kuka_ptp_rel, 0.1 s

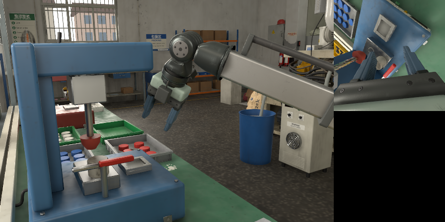R joints 50 112 190 203 -10 -84 -92, 624 -729 293, 17 -45 -87, -61 65 -46, 60. Camera 934 -29 477, -43 -88 -21, -90 44 -3

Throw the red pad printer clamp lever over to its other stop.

PTP_REL {A1 0.19, A2 -0.59, A3 3.0, A4 3.0, A5 3.66, A6 -0.12, A7 5.52}
